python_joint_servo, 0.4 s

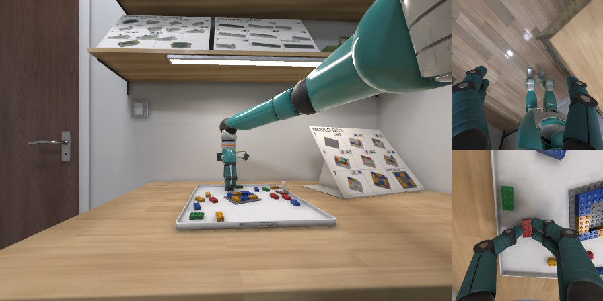R joints 103 84 -87 67 105 -80 -142, 566 -499 20, -1 1 -100, -84 55 1, 12, tips 0 -16 145, 12 13 146, -12 13 146. L joints 138 69 -84 103 -63 95 -26, 470 156 219, 0 0 -100, 0 -100 0, 126, tips 0 75 145, 12 -74 147, -12 -74 147. Torso joints 384. Base. Head -46 0. Camera 158 -64 161, 70 -72 0, -72 -70 0
right.servo_j([1.802, 1.468, -1.514, 1.167, 1.831, -1.391, -2.481])
right.gripper.move(0.012)
right.move_thumb(0.000, -0.016, 0.145)
right.move_index(0.012, 0.013, 0.146)
right.move_middle(-0.012, 0.013, 0.146)
left.servo_j([2.406, 1.212, -1.474, 1.804, -1.104, 1.660, -0.451])
left.gripper.move(0.126)
left.move_thumb(0.000, 0.075, 0.145)
left.move_index(0.012, -0.074, 0.147)
left.move_middle(-0.012, -0.074, 0.147)
torso.move(0.384)
base.move(0.000, 0.000, 0.000)
head.move(-0.800, -0.001)

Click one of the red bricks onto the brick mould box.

right.servo_j([1.814, 1.473, -1.508, 1.169, 1.829, -1.410, -2.480])
right.gripper.move(0.000)
right.move_thumb(0.000, -0.010, 0.143)
right.move_index(0.012, 0.009, 0.145)
right.move_middle(-0.012, 0.010, 0.145)
head.move(-0.798, -0.001)
